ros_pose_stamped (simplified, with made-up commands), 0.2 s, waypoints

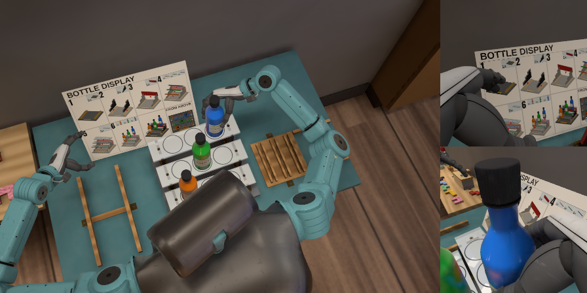R 486 -160 259, -43 53 -73, 82 57 -7, 50, tips 13 16 127, 26 78 127, 4 82 125. L 495 249 271, -2 -65 -76, -100 2 0, 92, tips 18 -23 124, 24 -129 111, 4 -132 118. Base. Camera -76 54 1493, 35 -15 -93, -37 -93 1
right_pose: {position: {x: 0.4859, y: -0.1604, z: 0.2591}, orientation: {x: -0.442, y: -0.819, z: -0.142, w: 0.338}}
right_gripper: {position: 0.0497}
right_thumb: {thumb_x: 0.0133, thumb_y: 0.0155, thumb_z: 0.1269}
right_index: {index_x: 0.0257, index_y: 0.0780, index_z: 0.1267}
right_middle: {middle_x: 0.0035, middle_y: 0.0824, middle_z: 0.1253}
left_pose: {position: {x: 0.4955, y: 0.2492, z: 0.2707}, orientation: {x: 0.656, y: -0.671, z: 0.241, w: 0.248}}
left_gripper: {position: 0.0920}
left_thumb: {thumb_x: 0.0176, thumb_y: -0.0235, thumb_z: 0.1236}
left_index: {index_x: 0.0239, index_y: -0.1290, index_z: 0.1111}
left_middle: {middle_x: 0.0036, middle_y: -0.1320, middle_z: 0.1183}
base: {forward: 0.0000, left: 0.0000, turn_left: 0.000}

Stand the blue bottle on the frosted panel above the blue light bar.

right_pose: {position: {x: 0.4858, y: -0.1604, z: 0.2583}, orientation: {x: -0.442, y: -0.819, z: -0.141, w: 0.338}}
right_gripper: {position: 0.0503}
right_thumb: {thumb_x: 0.0133, thumb_y: 0.0145, thumb_z: 0.1269}
right_index: {index_x: 0.0258, index_y: 0.0788, index_z: 0.1268}
right_middle: {middle_x: 0.0035, middle_y: 0.0834, middle_z: 0.1253}
left_pose: {position: {x: 0.4954, y: 0.2492, z: 0.2708}, orientation: {x: 0.656, y: -0.671, z: 0.241, w: 0.248}}
left_gripper: {position: 0.0921}
left_thumb: {thumb_x: 0.0177, thumb_y: -0.0234, thumb_z: 0.1236}
left_middle: {middle_x: 0.0041, middle_y: -0.1322, middle_z: 0.1185}
